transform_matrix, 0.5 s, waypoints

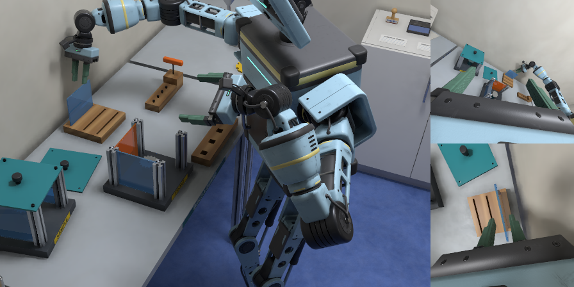R 538 -538 179, 23 23 -95, 71 -71 0, 30. L 377 196 530, 61 -73 -29, -63 -68 39, 110. Base. Camera 792 1301 1325, -31 -72 -62, -93 37 3
right matrix: 0.670 0.707 0.226 0.538 0.670 -0.707 0.226 -0.538 0.320 0.000 -0.947 0.179; gripper: 0.030
left matrix: 0.482 -0.626 0.612 0.377 0.056 -0.676 -0.735 0.196 0.874 0.389 -0.291 0.530; gripper: 0.110
base: 0.000 0.000 0.000

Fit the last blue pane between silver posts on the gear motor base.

right matrix: 0.670 0.707 0.226 0.548 0.670 -0.707 0.225 -0.526 0.319 0.000 -0.948 0.131
left matrix: 0.483 -0.626 0.612 0.378 0.055 -0.676 -0.735 0.196 0.874 0.389 -0.292 0.530
